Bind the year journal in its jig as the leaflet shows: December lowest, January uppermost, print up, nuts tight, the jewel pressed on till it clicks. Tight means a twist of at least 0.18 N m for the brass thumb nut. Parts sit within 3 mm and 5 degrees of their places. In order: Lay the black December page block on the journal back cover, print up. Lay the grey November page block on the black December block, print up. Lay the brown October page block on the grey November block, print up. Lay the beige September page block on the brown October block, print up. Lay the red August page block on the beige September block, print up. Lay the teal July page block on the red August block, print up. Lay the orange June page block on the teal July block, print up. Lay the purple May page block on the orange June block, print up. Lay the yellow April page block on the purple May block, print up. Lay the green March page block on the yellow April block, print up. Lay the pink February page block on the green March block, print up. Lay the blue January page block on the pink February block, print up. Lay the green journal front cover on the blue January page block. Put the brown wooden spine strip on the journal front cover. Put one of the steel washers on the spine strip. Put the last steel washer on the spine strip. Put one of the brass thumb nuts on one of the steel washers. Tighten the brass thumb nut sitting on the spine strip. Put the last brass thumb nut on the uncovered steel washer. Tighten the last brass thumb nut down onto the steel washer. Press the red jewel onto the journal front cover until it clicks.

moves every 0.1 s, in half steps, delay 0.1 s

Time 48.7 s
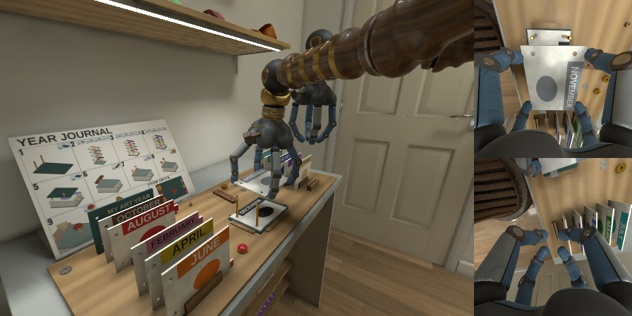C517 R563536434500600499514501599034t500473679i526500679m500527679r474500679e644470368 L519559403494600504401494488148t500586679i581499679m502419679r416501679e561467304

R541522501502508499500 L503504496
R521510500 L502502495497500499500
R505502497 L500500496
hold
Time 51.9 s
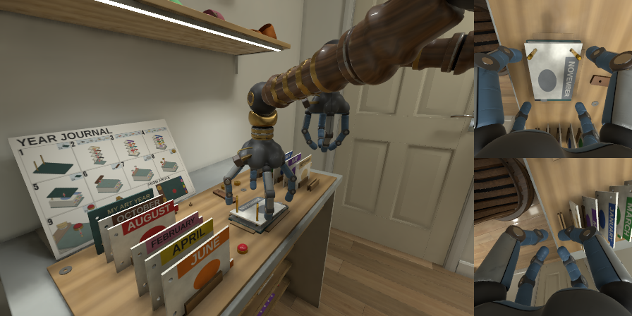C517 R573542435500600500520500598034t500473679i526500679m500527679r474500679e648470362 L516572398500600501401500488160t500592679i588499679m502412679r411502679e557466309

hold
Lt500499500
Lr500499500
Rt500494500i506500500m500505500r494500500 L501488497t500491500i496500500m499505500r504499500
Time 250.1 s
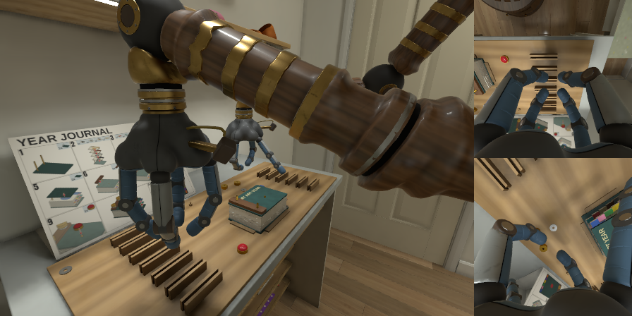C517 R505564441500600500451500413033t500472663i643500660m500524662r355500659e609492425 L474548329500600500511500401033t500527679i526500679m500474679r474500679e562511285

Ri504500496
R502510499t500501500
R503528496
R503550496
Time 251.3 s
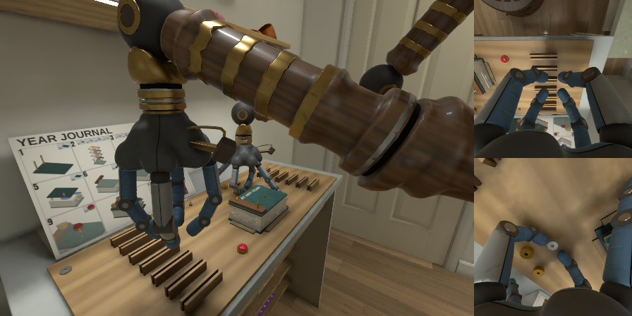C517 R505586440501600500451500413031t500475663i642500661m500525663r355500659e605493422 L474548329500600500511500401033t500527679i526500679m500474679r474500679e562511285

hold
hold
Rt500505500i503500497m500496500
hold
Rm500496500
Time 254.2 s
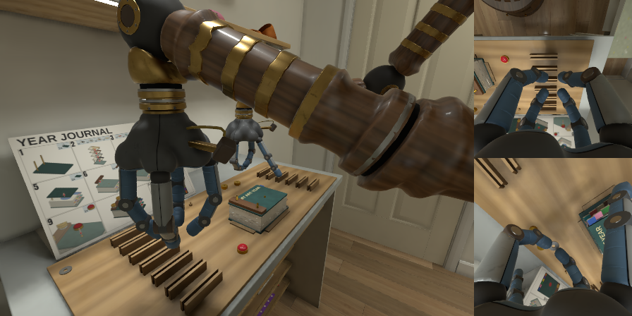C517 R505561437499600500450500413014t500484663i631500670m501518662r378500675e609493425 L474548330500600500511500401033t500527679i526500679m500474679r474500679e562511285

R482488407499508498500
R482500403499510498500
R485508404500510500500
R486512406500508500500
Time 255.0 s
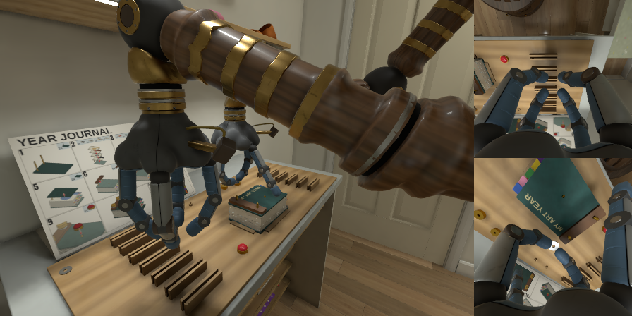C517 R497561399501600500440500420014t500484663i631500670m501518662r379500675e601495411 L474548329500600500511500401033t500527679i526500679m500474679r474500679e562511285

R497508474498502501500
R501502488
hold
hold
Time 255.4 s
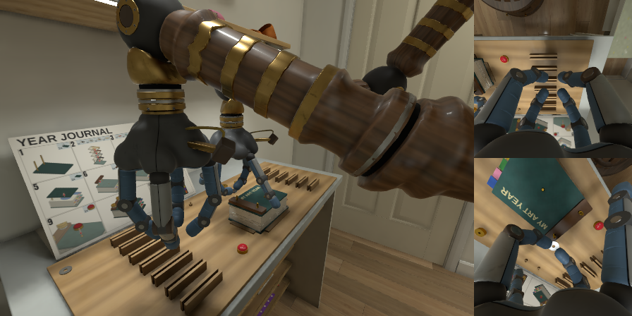C517 R496563392501600500438501422014t500484663i631500670m501518662r379500675e599495409 L474548329500600500511500401033t500527679i526500679m500474679r474500679e562511285

hold
R513506500
R521512500
R518512500
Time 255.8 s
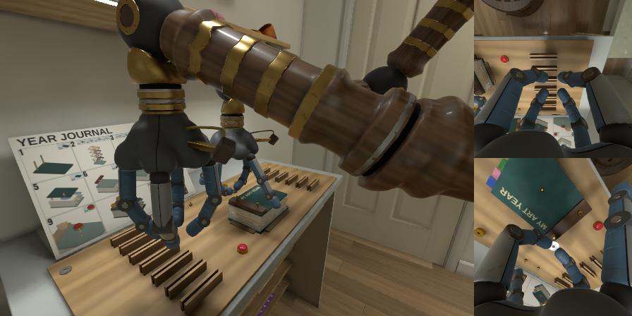C517 R497564392501600500438500421014t500484663i631500670m501518662r379500675e600496408 L474548329500600500511500401033t500527679i526500679m500474679r474500679e562511285

R508508502
R505510502m497495497
R503512501
R503514501
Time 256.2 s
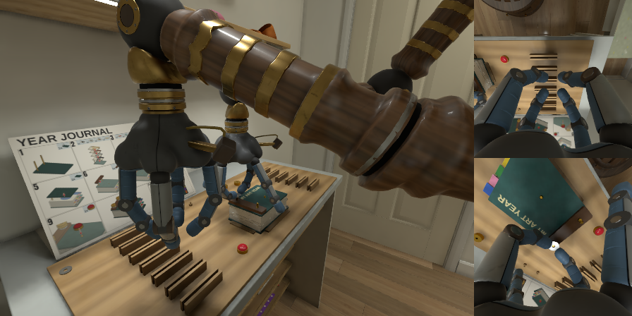C517 R499567392501600500438500421015t500484663i631500670m500518662r379500675e602497408 L474548329500600500511500401033t500527679i526500679m500474679r474500679e562511285

R503516501
Rm502496497
R503502501
hold
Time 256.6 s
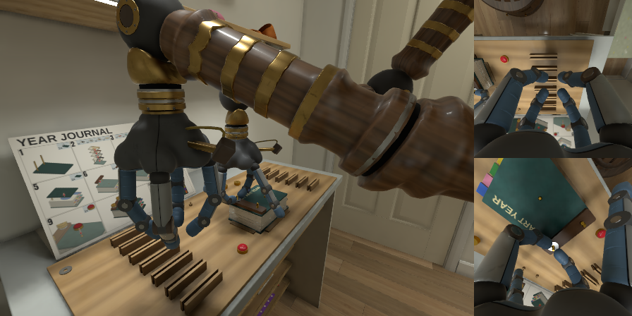C517 R499570392501600500438500421014t500484662i631500670m499518662r379500675e602497407 L474548329500600500511500401033t500527679i526500679m500474679r474500679e562511285

hold
Rt500502499m500497498
Rt500501499i501500500m500499499
Rt500499500m500501500
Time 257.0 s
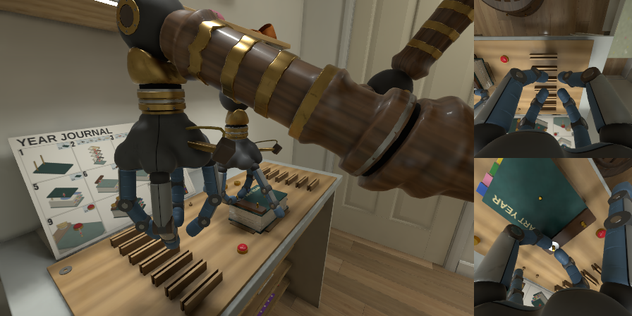C517 R499570392501600500438500421014t500484662i631500670m499518662r379500675e602497407 L474548329500600500511500401033t500527679i526500679m500474679r474500679e562511285

Rt500498500m500502500
Rt500497500i500500501m500503500
Rt500493500i506500496m500507500r490500494
Rt500492500i510500493r484500490
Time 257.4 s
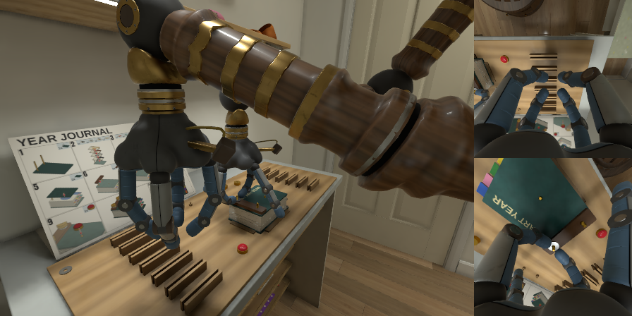C517 R499570392501600500438500421019t500482662i632500669m499520662r378500675e602497407 L474548329500600500511500401033t500527679i526500679m500474679r474500679e562511285

Ri507500494r484500489
Ri506500495m501502501r486500490
Ri505500496r491500492
Rr494500495
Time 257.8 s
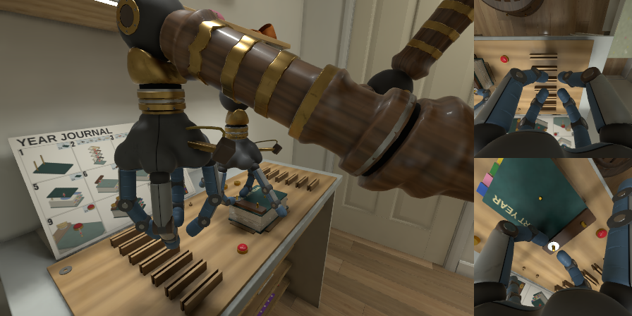C517 R499570392501600500438500421031t500474662i638500665m500525663r359500662e602497407 L474548329500600500511500401033t500527679i526500679m500474679r474500679e562511285

R502496499i505500496
R502494499i505500496r498500498
R503490501
R503482501
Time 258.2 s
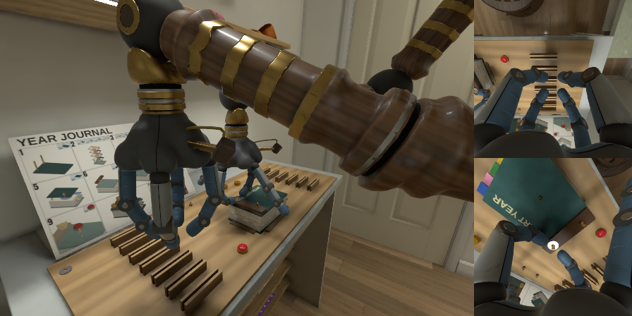C517 R499569392501600500438500421031t500474662i644500659m500525663r355500658e602497407 L474548329500600500511500401033t500527679i526500679m500474679r474500679e562511285

R504464500
R503450501
R503464501
R502486499
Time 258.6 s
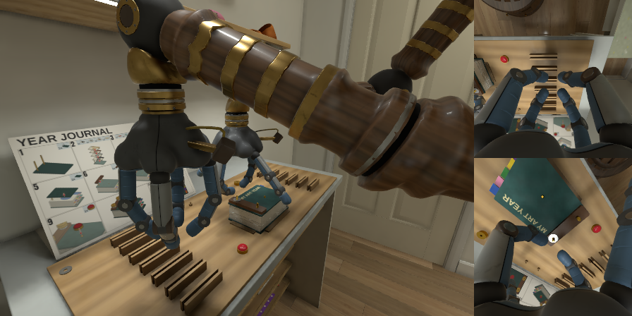C517 R499561392500600500438500421031t500474662i646500658m500525663r354500657e602497408 L474548329500600500511500401033t500527679i526500679m500474679r474500679e562511285

hold
hold
R508480507500502500500e501498511
R519460519500506500500e510500515
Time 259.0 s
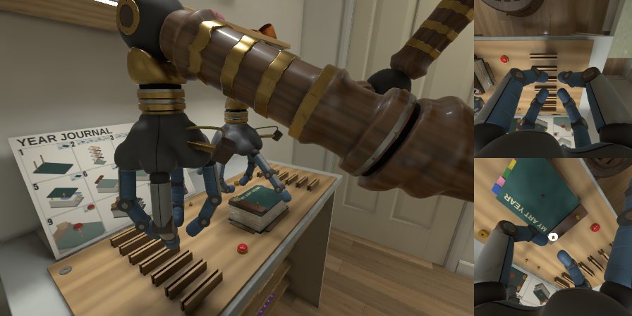C517 R499561392501600500438500422031t500474662i646500658m500525663r354500657e601497408 L474548329500600500511500401033t500527679i526500679m500474679r474500679e562511285

R537462544500514500500
R556476567500520500500
R567486582500522500500
R570490585500524500500
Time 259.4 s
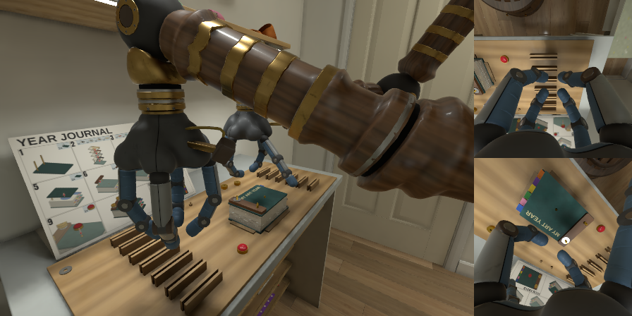C517 R508554403500600500429500429031t500474662i646500658m500525663r354500657e609499410 L474548329500600500511500401033t500527679i526500679m500474679r474500679e562511285

R570494585501524497500
R569494586501524497500
R569494586501524497500
R570494585501526497500
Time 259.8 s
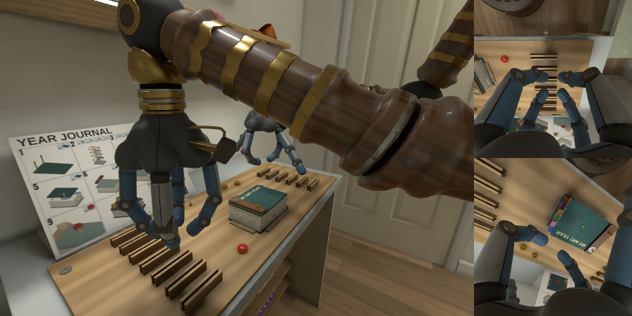C517 R522552422499600499418499443031t500474662i646500658m500525663r354500657e622504407 L474548329500600500511500401033t500527679i526500679m500474679r474500679e562511285

R570494585502526499500
R570494585502524499500e531506499
R570494585501524497500
R569494586501524497500
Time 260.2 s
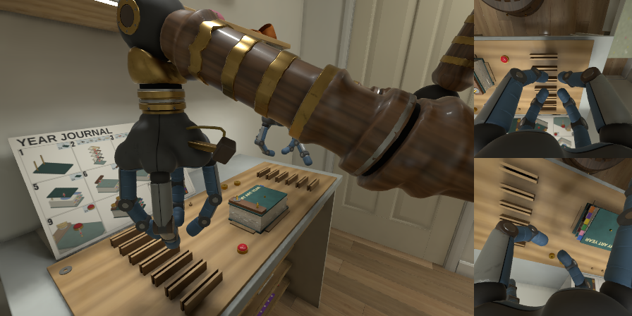C517 R537551440499600499409499460031t500474662i646500658m500525663r354500657e631507403 L474548329500600500511500401033t500527679i526500679m500474679r474500679e562511285

R568494584501524497500
R568494584502524499500
R564494577502524499500
R556494567502520499500
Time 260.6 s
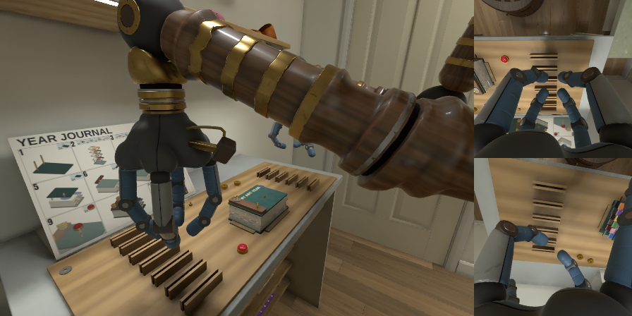C517 R552550459499600499403499477031t500474662i646500658m500525663r354500657e635508403 L474548330500600500511500401033t500527679i526500679m500474679r474500679e562511285

R545494555502516499500
R536496542501512497500
R518496522501506497500
hold
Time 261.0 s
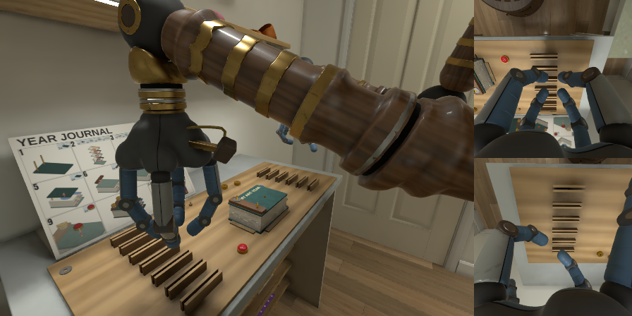C517 R561549470500600499401500488031t500474662i646500658m500525663r354500657e637507405 L474548330500600500511500401033t500527679i526500679m500474679r474500679e562511285

R501498497
hold
hold
hold
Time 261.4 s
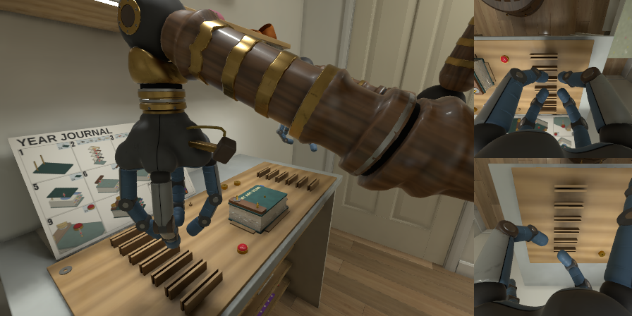C517 R561549470501600500401501488031t500474662i646500658m500525663r354500657e637507406 L474548330500600500511500401033t500527679i526500679m500474679r474500679e562511285

hold
R501500497
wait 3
Lt500504502i507500503m500496502r493500502
Lt500524507i532500508m500476506r468500508
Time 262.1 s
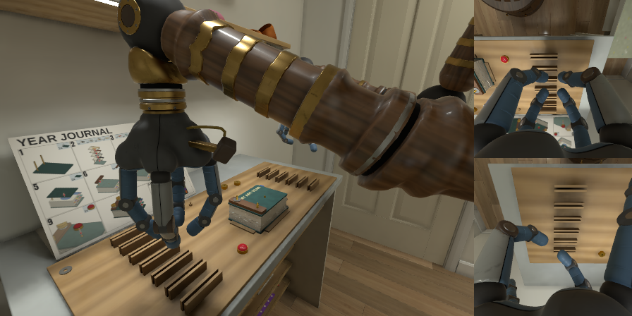C517 R561549470501600500401501488031t500474662i646500658m500525663r354500657e637507406 L474548330500600500511500401034t500527679i526500679m500473679r473500679e562511285

Lt500549508i578500502m500446507r422500502
Lt500568499i596500485m500431499r404500485
Lt500554494i583500471m500442493r417500471
Lt500532492
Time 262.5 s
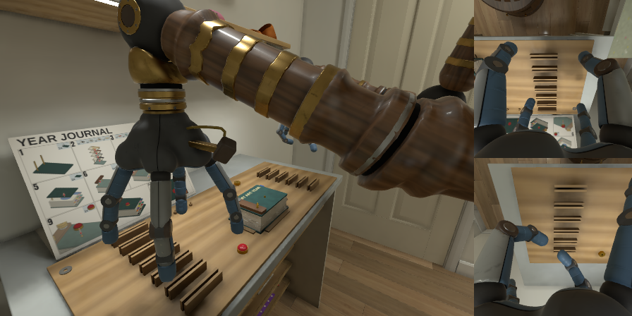C517 R561549470501600500401501488031t500474662i646500658m500525663r354500657e637507406 L474548330500600500511500401156t500589685i614500679m500413685r387500678e562511285

Lt500514496r479500485
Lt500506498i507500494
hold
Lt500499500
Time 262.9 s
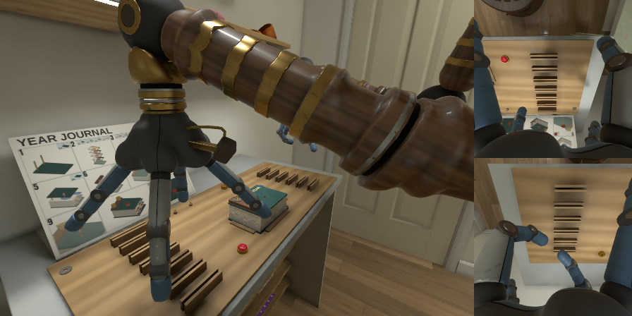C517 R561549470501600500401501488031t500474662i646500658m500525663r354500657e637507406 L474548330500600500511500401195t500611679i645500658m500391679r354500657e562511285

Rt500496503i499500501m500504502r501500501
Rt500480513i490500507m500520512r510500508
Rt500454519i477500515m500545518r522500515
Rt500434513i470500517m500565514r530500518
Rt500442503i475500513m500559504r526500514
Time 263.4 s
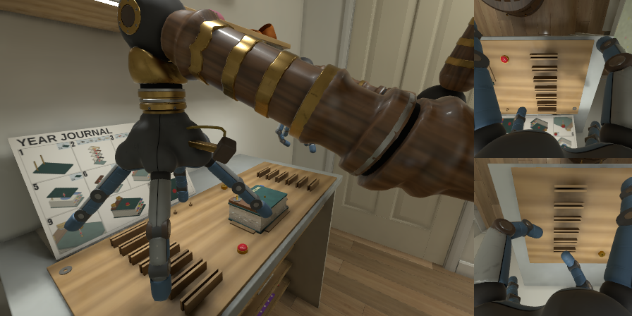C517 R561549470501600500401501488076t500451677i635500666m500547676r364500665e637507406 L474548330500600500511500401195t500610679i646500658m500391679r354500657e562511285

Rt500464497
Rt500485497m500519496r507500503
hold
Rt500498499
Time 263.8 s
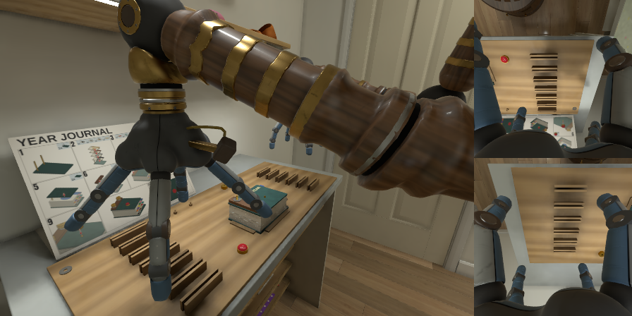C517 R561549470501600500401501488194t500392680i611500679m500605680r389500679e637507406 L474548330500600500511500401195t500610679i646500658m500391679r354500657e562511285

Rt500499500
Rt500509500i494500500m500494500r506500500 L497500499500498500500t500494500m500506500
Rt500513500i489500500m500488500r511500500 L489500501500494500500t500488500m500511500
Rt500511500i489501500m500488500r511500500 L480502504500490500500t500489500m500512500
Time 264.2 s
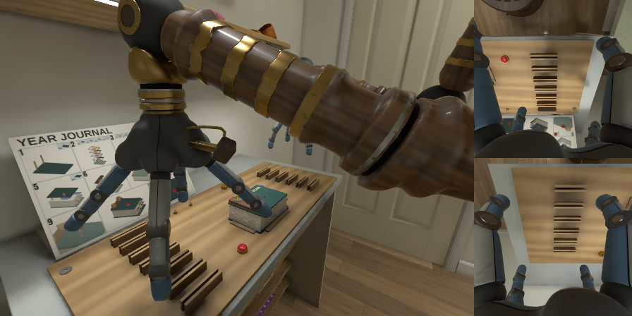C517 R561549470501600500401501488195t500392679i608499679m500607679r392500679e637507406 L473548330500600500512500401195t500608679i646500658m500393679r354500657e562511286

Rt500507500i489501500m500489500r511500500 L472504508500486500500t500491500m500511500
Rt500505500i489500500m500488500r511500500 L466504509500482500500t500494500m500511500
Rt500504500i489500500m500488500r511500500 L460504510500480500500t500495500m500511500
Rt500506500i489500500m500488500r511500500 L456506510500478500500t500494500m500511500
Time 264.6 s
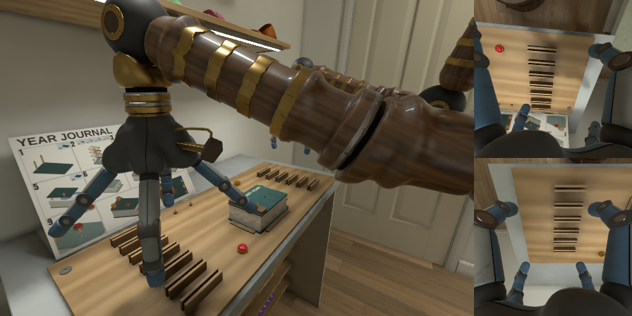C517 R561549470501600500401501488166t500406679i593500679m500591679r408500679e637507406 L467549331500600500522500403166t500594679i646500658m500408679r354500657e558511291

Rt500507500i489500500m500488500r511500500 L452506512501476502500t500493500m500511500
Rt500508500i489500500m500488500r511500500 L450506513499474503500t500492500m500511500
Rt500508500i489500500m500488500r511500500 L449506511499474503500t500492500m500511500
Rt500509500i488500500m500488500r511500500 L449506511501476502500t500492500m500512500
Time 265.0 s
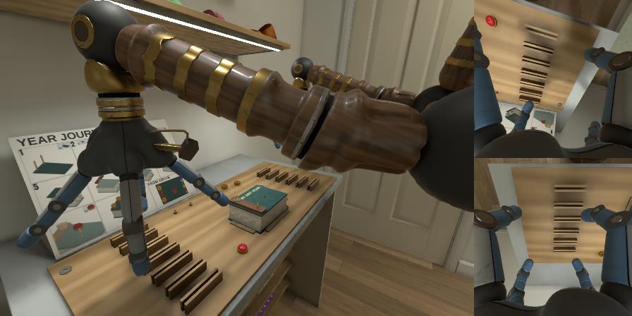C517 R561549470501600500401501488142t500414679i579500679m500576679r421500679e637507406 L457551334501600500540499408144t500586679i646500658m500422679r354500657e551508300

Rt500509500i488500500m500488500r511500500 L450506513501476502500t500492500m500512500
Rt500509500i488500500m500488500r512500500 L450508513499474503500t500492500m500512500
Rt500509500i488500500m500488500r512500500 L452508512499474503500t500492500m500512500
Rt500511500i488500500m500488500r512500500 L451508510501476502500t500491500m500512500
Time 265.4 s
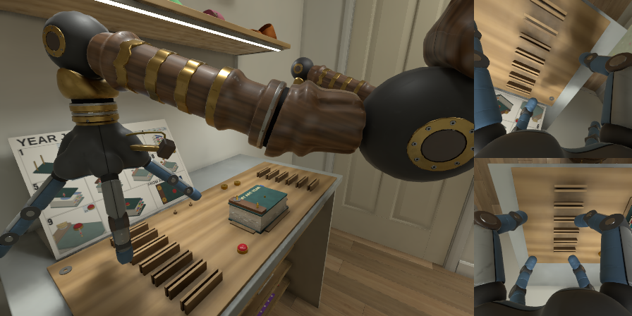C517 R561549470501600500401501488116t500426679i564500679m500561679r435500679e637507406 L445553337501600500557499418119t500575679i646500658m500437679r354500657e543504308

Rt500512500i488500500m500488500r513500500 L451508510501476502500t500489500m500513500
Rt500512500i487500500m500488500r513500500 L452510512501476502500t500488499m500513496
Rt500513500i487500500m500488500r513500500 L451512515501476502500t500488499m500513491e459470538
Rt500513500i487500500m500487500r513500500 L449512511499476503500t500488500m500511489
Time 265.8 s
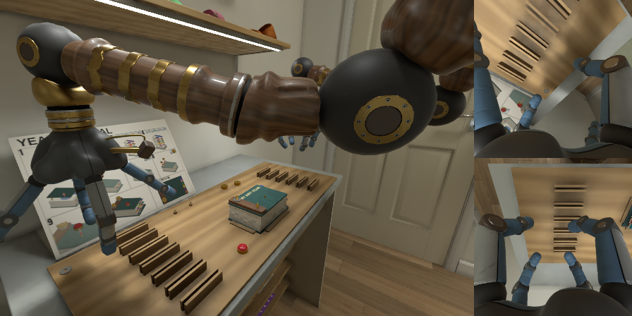C517 R561549470501600500401501488087t500440679i550500679m500547679r451500679e637507406 L434555340501600500571499430090t500562679i646500658m500452678r354500657e534499315

Rt500513500i487500500m500487500r513500500 L452512512499476503500t500489500m500511488
Rt500514499i487500499m500494499r513500499 L454514511499476503500t500489496m500511492
Rt500514499i494500499m500494499r507500499 L454516511501476502500t500488490m500510496
Rt500513500i495500500r505500500 L456516510501478502500t500490490m500503499
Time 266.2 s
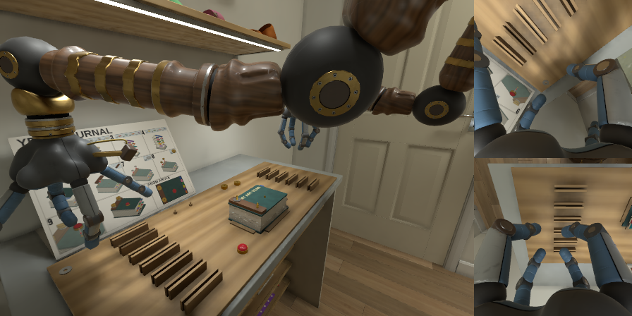C517 R561549470501600500401501488055t500458679i534500679m500533679r466500679e637507405 L423559343501600499583499444059t500547678i646500658m500468664r354500657e525493322

Rt500502499i495500498m500495498r505500498 L457514509499478503500t500488489m500503500
Rt500507496i483500493m500484494r516500493 L464512508499482503500t500489493
Rt500501500i499500500m500501501r501500500 L472508506501486502500t500491496
Rt500508498i493500497m500494497r507500497 L480506504501488502500
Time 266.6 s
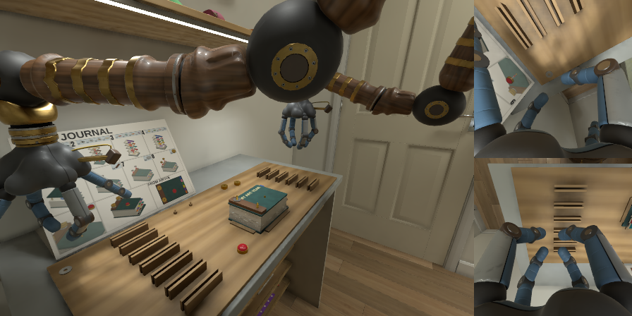C517 R560549470501600500401501488037t500468677i524500676m500525676r476500677e637507405 L413563345501600499591499459038t500531664i646500658m500473663r354500657e515485325

Rt500514494i486500492m500486492r515500492 L486504503501492502500t500504502i499500501m500507496r502500501
Rt500500502i506500503m500505503r494500503 L492500502501496502500t500508502i500500499m500501500r501500500
Rt500498502i503500502m500502502r497500502 Lt500500499r499500499
Rt500492504i513500506m500512506r486500506 L500498500t500494498i501500499
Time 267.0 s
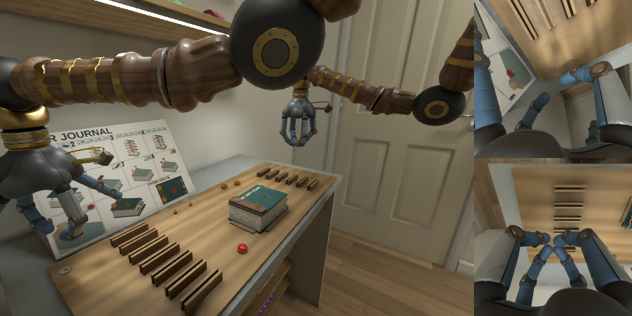C517 R560549470501600500401501488017t500479674i515500672m500516673r485500673e637507405 L409564346501600500594499465035t500532665i645500658m500477661r356500659e511482325

hold
hold
Rt500499501i503500501
hold
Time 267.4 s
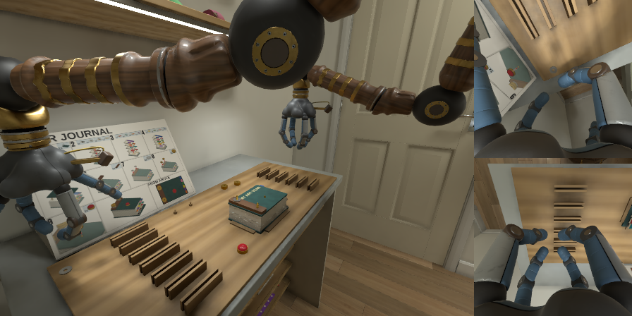C517 R561549470501600500401501488035t500472678i527500678m500527678r473500678e637507405 L409564347500600500594500465031t500526663i647500657m500475663r353500657e511482325

L504508498
L504528498500498500500
L503548496
L500564496
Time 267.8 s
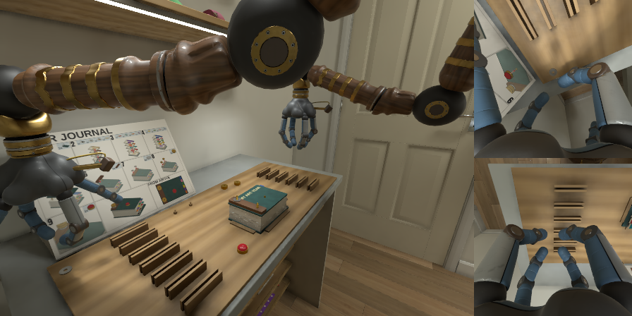C517 R561549470501600500401501488037t500471679i529500678m500528679r471500678e637507405 L409569347501600500594499466031t500526663i646500657m500475663r353500657e510482325

L500566496
L501554497
L503540496
L504528498
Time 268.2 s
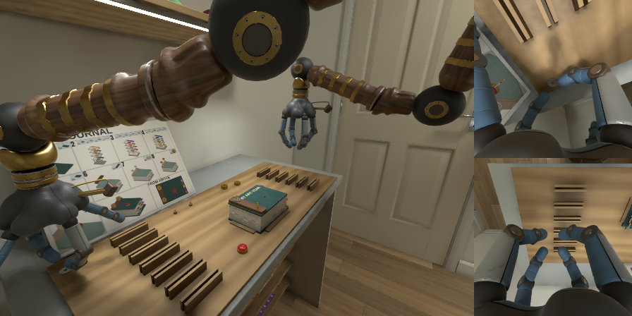C517 R560549470501600500401501488037t500471679i529500678m500528679r471500678e637507405 L409582346501600500594499466031t500526663i646500657m500475663r354500657e506480322

L502516499
L503508501
L504504498501500502500
hold
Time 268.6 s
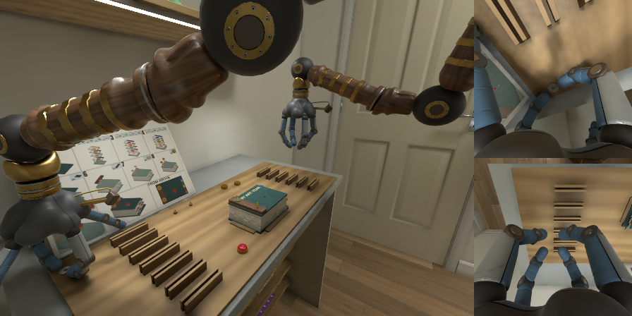C517 R561549470501600500401501488037t500471679i529500678m500528679r471500678e637507405 L409586346500600500594500466031t500526663i646500657m499475662r354500657e503478321

Lm501499500
hold
Lm501499501
Lt500496501m500504501
hold
Lt500496500m500505500
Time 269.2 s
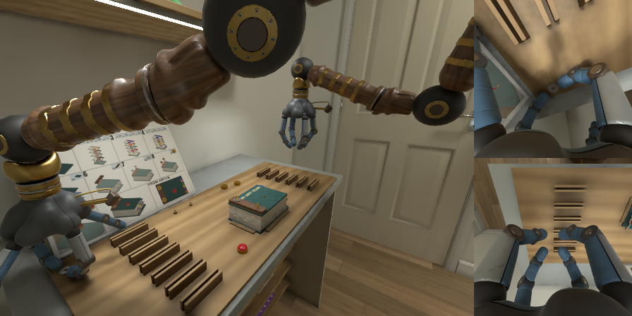C517 R561549470501600500401501488037t500471679i529500678m500528679r471500678e637507405 L409586346500600500594500466029t500524662i646500657m500475663r354500657e504479321

Lt500495500m500505500
Lm500505500
Lt500496500m500505500
Lt500496500m500505500
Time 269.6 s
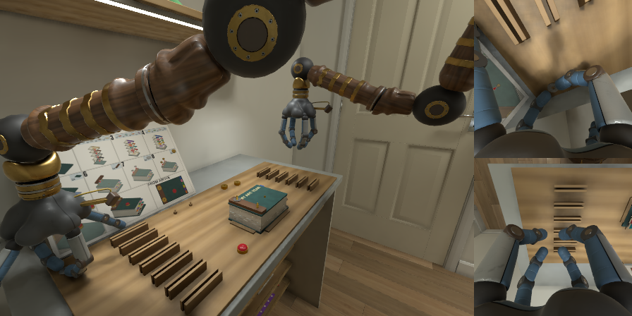C517 R561549470501600500401501488037t500471679i529500678m500528679r471500678e637507405 L409586346500600500594500466017t500518662i646500657m500481663r354500657e504479321

Lt500501500m501500500
Lt500498499i498500502m500503498r503500502
Lt500497497i493500506m500505496r507500506
Lt500497498i493500506r508500506
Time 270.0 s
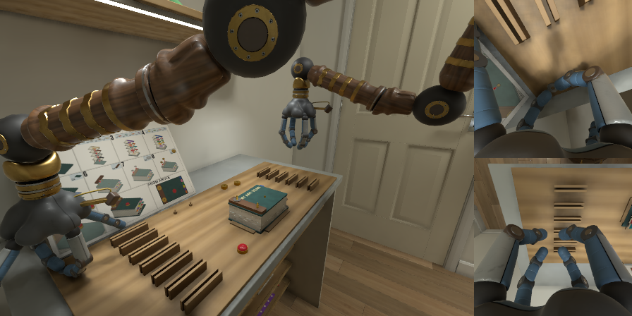C517 R561549470501600500401501488037t500471679i529500678m500528679r471500678e637507405 L409586346500600500594500466015t500517662i646500658m500482663r355500658e504479321

Li492500506r508500506
Li492500506r508500506
Li492500506r508500505
Li492500506r508500505
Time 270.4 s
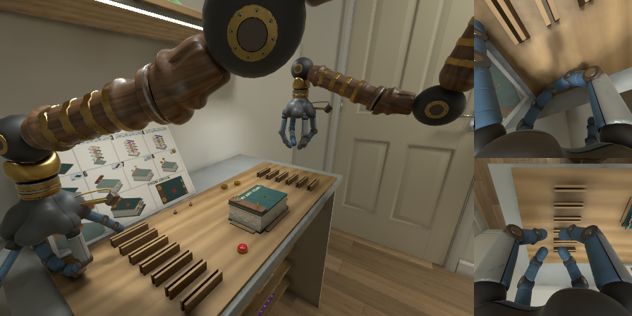C517 R561549470501600500401501488037t500471679i529500678m500528679r471500678e637507405 L409586346500600500594500466015t500517662i638500664m500482662r364500665e504479321

L504496498i492500506r508500505
L504490498
L504482498i493500505r506500504
L504474498
